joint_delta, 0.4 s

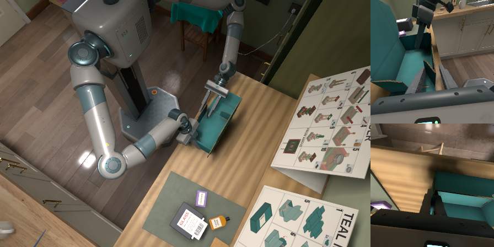R joints 69 45 -96 121 -142 77 -95, 595 -201 925, 48 -1 -88, 1 100 0, 8. L joints 67 39 -100 104 -65 22 -59, 529 -18 936, 0 -85 -53, -100 1 0, 46. Torso joints 826. Base. Camera 707 -497 2053, -20 30 -93, 85 52 -1

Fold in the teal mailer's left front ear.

R501498500496507500497492 L500499500500501502501454 B500500500
